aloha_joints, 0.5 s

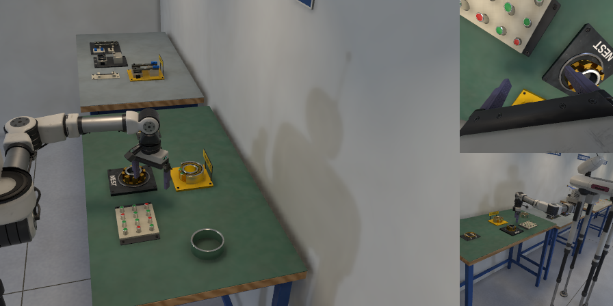R joints -94 94 87 102 86 92 125, 615 346 75, 0 1 -100, -73 69 0, 110. Torso joints 657. Base. Camera 445 -876 955, 29 80 -53, 95 -30 6
[-1.633, 1.633, 1.518, 1.774, 1.509, 1.607, 2.186, 1.00, 0.657, 0.000, 0.000, 0.000]

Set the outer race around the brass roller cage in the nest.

[-1.435, 1.646, 1.521, 1.876, 1.489, 1.588, 1.865, 1.00, 0.658, 0.000, 0.000, 0.000]
